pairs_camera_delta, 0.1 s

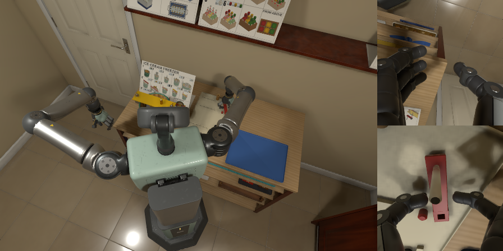R 292 -137 1643, 0 53 85, 100 -3 2, 32, tips 0 -26 129, 23 103 129, 0 25 130, -23 102 130. L -538 -5 1346, -3 52 85, -98 -17 7, 40, tips 0 30 145, 23 -28 147, 0 -28 146, -23 -28 147. Base. Camera 1327, 3 -53 -85

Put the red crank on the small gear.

R: position x=+0 y=+3 z=+4 rotation rx=+0.1 ry=+0.0 rz=+0.1 grip=+1 thumb thumb_x=+0 thumb_y=-1 thumb_z=+0 index index_x=+0 index_y=-1 index_z=+0 middle middle_x=+0 middle_y=+0 middle_z=+0 ring ring_x=+0 ring_y=+0 ring_z=-1 | L: position x=+0 y=+0 z=+0 grip=+1 thumb thumb_x=+0 thumb_y=+0 thumb_z=+0 index index_x=+0 index_y=-1 index_z=+0 middle middle_x=+0 middle_y=-1 middle_z=+0 ring ring_x=+0 ring_y=-1 ring_z=+0 | base forward=+0 left=+0 turn_left=+0.0
